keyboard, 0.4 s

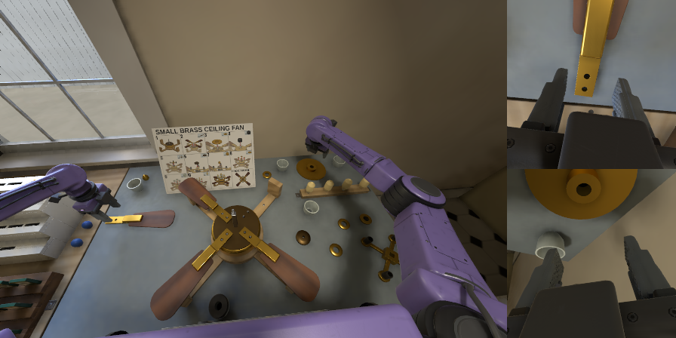R 305 546 601, 31 88 37, -77 0 63, 69. L -549 597 311, 0 100 0, 3 0 -100, 52. Base. Camera 675, 0 75 67, 100 0 0

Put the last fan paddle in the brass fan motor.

L> d36 f30 w1
